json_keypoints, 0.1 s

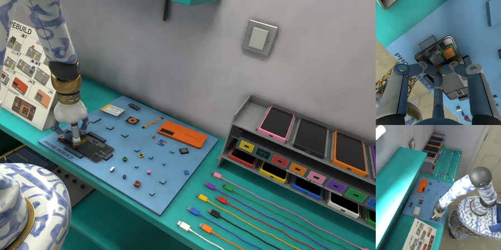R 384 145 822, 0 0 -100, 49 -87 0, 7, tips 0 -12 132, 10 6 132, -9 5 133. Base. Camera -34 -390 1375, 76 30 -57, 47 -87 17
{"arm": {"points": [383.9, 144.9, 942.1, 377.9, 156.7, 822.1, 391.0, 133.4, 822.1], "thumb": [0.0, -12.0, 132.3], "index": [10.3, 5.7, 132.5], "middle": [-9.0, 4.9, 132.6]}, "base": [0.0, 0.0, 0.000]}

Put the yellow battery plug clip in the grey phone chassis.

{"arm": {"points": [384.6, 144.5, 940.3, 379.4, 153.5, 820.4, 389.2, 136.0, 820.3], "thumb": [0.0, -11.0, 131.4], "index": [7.9, 4.4, 130.9], "middle": [-6.1, 3.2, 130.2]}, "base": [-0.1, 0.1, 0.000]}
